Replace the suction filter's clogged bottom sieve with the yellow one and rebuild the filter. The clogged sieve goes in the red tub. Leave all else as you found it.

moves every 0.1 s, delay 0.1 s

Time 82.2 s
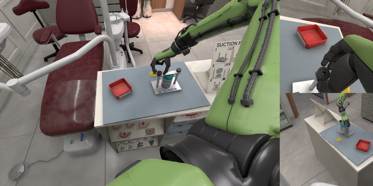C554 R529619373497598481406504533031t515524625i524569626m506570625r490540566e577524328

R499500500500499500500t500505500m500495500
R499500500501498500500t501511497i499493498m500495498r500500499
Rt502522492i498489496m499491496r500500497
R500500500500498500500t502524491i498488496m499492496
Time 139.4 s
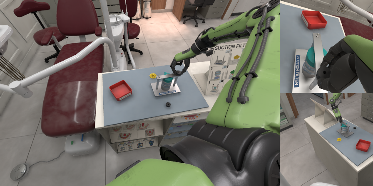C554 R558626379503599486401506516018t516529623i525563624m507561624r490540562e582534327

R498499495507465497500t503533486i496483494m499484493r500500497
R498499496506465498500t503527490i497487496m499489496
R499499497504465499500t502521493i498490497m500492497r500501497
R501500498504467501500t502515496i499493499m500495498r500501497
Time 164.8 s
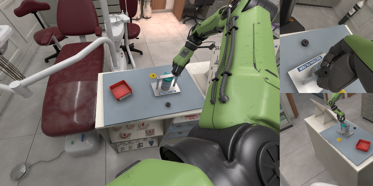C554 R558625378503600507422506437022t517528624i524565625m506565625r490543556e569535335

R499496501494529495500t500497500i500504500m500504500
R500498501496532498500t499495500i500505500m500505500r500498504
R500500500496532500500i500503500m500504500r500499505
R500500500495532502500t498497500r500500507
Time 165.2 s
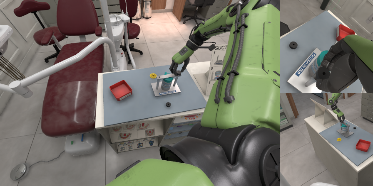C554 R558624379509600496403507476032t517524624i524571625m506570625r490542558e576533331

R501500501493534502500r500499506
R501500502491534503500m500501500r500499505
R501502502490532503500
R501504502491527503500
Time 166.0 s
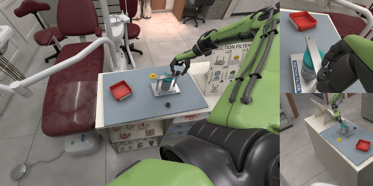C554 R558625379493597475411505544035t515522624i524571625m506572625r490541565e586536325

Rt500504500i500497500m500496500
R500501499501499500500t500505500m500495500
Rt500505500i500496500
R499500500500499499500t500504500i500497500m500495500
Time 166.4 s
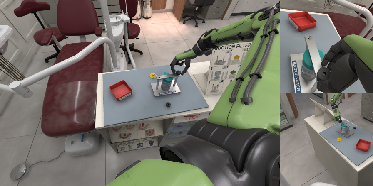C554 R558626379493597476410504544028t515525624i524569625m506568625r490541565e586536325

R499500500500499499500t500499500i500497500
R499500500501498500500t500501500i500499501m500500501
R499500500501498500500t501513497i499496499m500496498r500500499
R500500499501497499500t503529490i498489496m499489494r500500497
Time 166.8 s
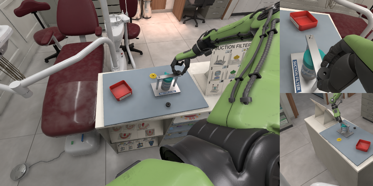C554 R557626379494597477409505542026t515525625i524566625m506565626r490541565e586536325

R499500499504489498500t505541481i498482493m499482491
R497499499507479497500t504535485i498485495m499486494r500500497
R497498498509471496500i498484495m500487495r500500497
R497499498509467497500t503532486i497485495m500488495
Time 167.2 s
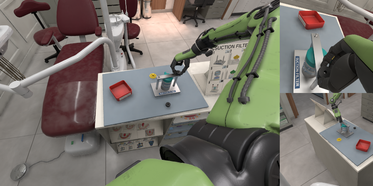C554 R558626379502599483402505521018t516530624i524564624m505561624r490541562e581534328

R497499498508465497500t502528489i498488496m500490496r500500497
R498499498506465498500t501522492i499491497m500493497
R499500498505465499500t500517495i499494498m500495498r500501497
R499500499504466501500t500513496i499496499m500497498
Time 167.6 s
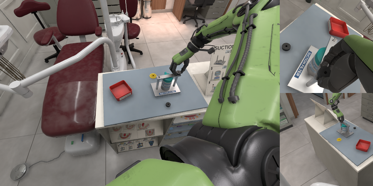C554 R558626378509600498405508471019t516529624i524564624m506562624r490541559e572534333

R500500499505470504500t500511497i499497500m500498499r500501498
R501500499506476506500t500510497r500501499
R501500500504486504500t500516495i499493498m500495498
Rt500519494i499491497m500493497
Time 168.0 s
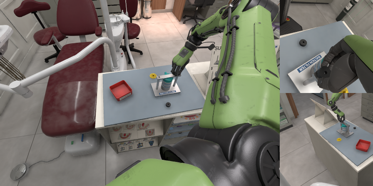C554 R558626378502600508424506436020t516529624i523565625m506563624r490542556e569536335

Rt500520494i499489497m500492497
R500500500501500500500t501522492i499489497m500491496
Rt501523492i499488497m500491496r500501499
Rt501522493i499489497
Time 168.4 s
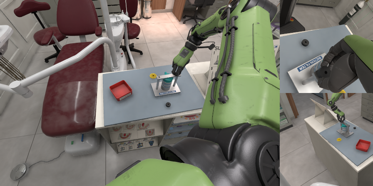C554 R558626378501600508425506435019t515530624i524565624m506562624r490543556e569536335

Rt501516495i499492498m500494498
Rt500506498i499497499m500498499r500499501
R500499501500502499500t500499500i499501500m500501500r500499501
R499497501497512496500t500498500i500502500m500502500
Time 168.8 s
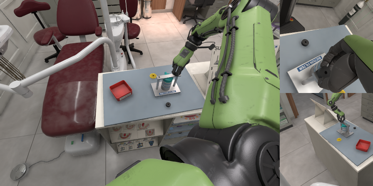C554 R558626378501600508424506435020t515529624i524565625m506563625r490543556e569536335

R498496501494523494500t500497500i500503500m500503500
R499496501494529495500t501496500i500504500m500504500
R500498501495531498500t500494500i500505500m500506500r500499504
R500500501496532500500t500496500i500503500m500505500r500498506
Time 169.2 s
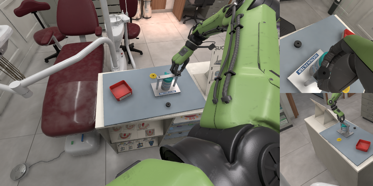C554 R558624378509600500409508459027t515526624i524568625m506566625r490543556e572534334

R500501501495533502500r500498507
R500500501493534502500r500499505
R501500502491534503500r500500504
R501502501490531503500m500501500
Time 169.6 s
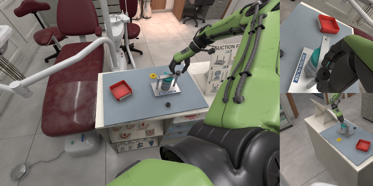C554 R557624379504599487400505508034t515522624i524571625m506571625r490540564e581534329

R501503501491527503500
R500502501495516502500
hold
hold
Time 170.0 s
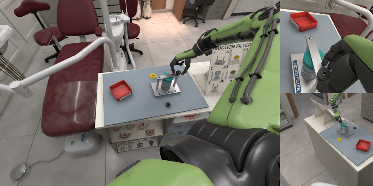C554 R557625379493597475410504544035t515522624i524571625m506572625r490541566e586536325

hold
R500498500
R500496500e500496500
R500496500e500495500
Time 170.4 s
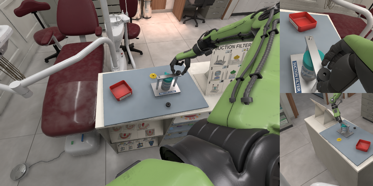C554 R557625379493597476410504544035t515522624i524571625m506572625r490541566e586536325

hold
hold
hold
Rt500505500i500497500m500496500
R500501500
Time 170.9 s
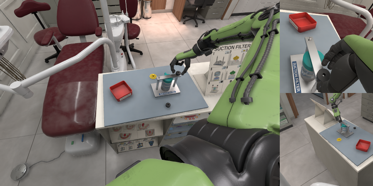C554 R557625379493597476410504544035t515522624i524571625m506572625r490541566e586536325

Rm500496500
R499500499500499499500t500499500i500497500m500496500
R499500500i500497501m500496501
R499500500501498500500
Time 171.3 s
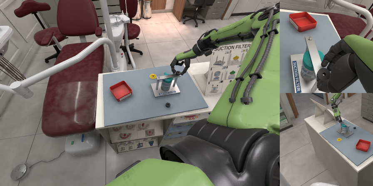C554 R557626379494597476410505543028t515524624i524567625m506566625r490541566e586536325

R500500500501498500500t500501500i500501500m500501500
R500500499501497499500t501515497i499495498m500494497r500500499
R499500499504489498500t503532490i498487496m499486494r500500497
R498499499507479497500t505545479i497479492m499479490
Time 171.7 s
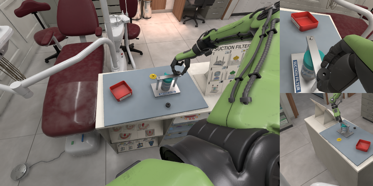C554 R558626379495597477409505540025t515525624i523566625m506564625r490541566e585536326

R497499498509471497500t506545475i497479491m499479489r500500497
R497499498509467497500t505542478i498479492m499480490r500500497
R498499497508465497500t503537483i499483494m499484493
R498499498506465498500t501530488i499486496m499487495r500500497
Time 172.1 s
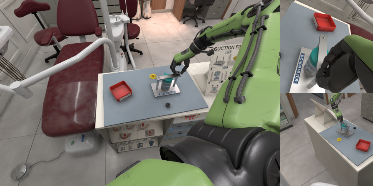C554 R558626379507599492400507496018t517529624i524563624m509562624r490541561e577534330

R499499497504465499500t501524491i497490497m495489495
R500500498504466501500t501516495i498494498m498493497r500501497
R500500499505470504500t500510497i499496499m500496498r500501497
R501500499506477506500t500505499i500499500m500498499
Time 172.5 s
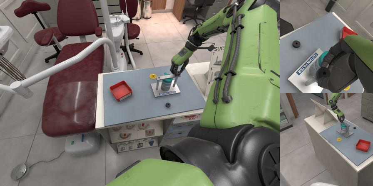C554 R558626378509600502412508453019t516529624i524563625m506561625r490541559e570535334

R502500499504487505500t499504499m500499499r500501499
R501500500r500501501
Rt499507499i499497500m500497499
Rt500510498i499495499m500495499
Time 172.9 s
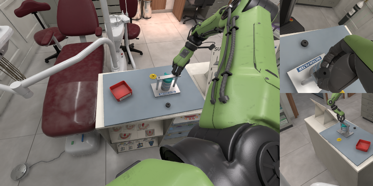C554 R558626378501600508424506435021t516528624i524565625m506563625r490542557e569536335

Rt500509498m500496499r500500499
Rt500502499i500499499m500499499
R500500501500502499500t500499500i500501500m500501500r500500499
R499500501497511496500t500497500i500503500m500503500
R498499501494522493500t500496500i500503500m500504500r500500501
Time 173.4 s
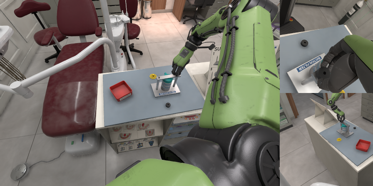C554 R558626378502600508424506436022t515528624i524565625m506563625r490543557e569536335

R499499501494529495500t500495500i500504500m500504500
R499500501496532498500i500504500m500506500r500499504
R500500500496533500500i500503500r500499505
R501500501495534502500i500502500r500499505
